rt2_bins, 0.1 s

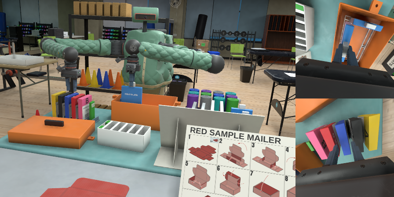R 794 -179 191, 0 0 -100, 2 -100 0, 36. L 722 185 254, 0 0 -100, -99 -14 0, 14. Camera 2078 763 586, -91 -32 -27, -34 94 5

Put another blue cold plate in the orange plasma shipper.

0 128 128 128 128 128 128 171 128 128 113 128 128 128 255
